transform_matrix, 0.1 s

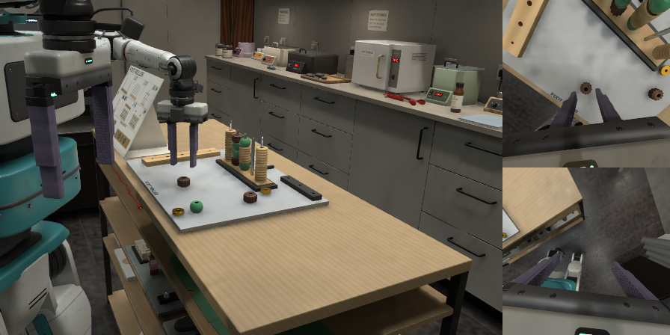R 318 -194 274, 0 0 -100, 0 -100 0, 128. L 257 420 88, 0 0 -100, 100 -7 0, 46. Base. Camera 655 -749 493, -16 93 -32, 98 18 3
right matrix: 1.000 0.000 0.001 0.318 0.000 -1.000 0.001 -0.194 0.001 -0.001 -1.000 0.274; gripper: 0.128
left matrix: 0.075 0.997 -0.001 0.257 0.997 -0.075 -0.003 0.420 -0.003 -0.001 -1.000 0.088; gripper: 0.046
base: 0.000 0.000 0.000

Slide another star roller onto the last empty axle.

right matrix: 1.000 0.000 0.000 0.317 0.000 -1.000 0.001 -0.195 0.000 -0.001 -1.000 0.274
left matrix: 0.076 0.997 0.000 0.257 0.997 -0.076 -0.003 0.419 -0.003 0.000 -1.000 0.087
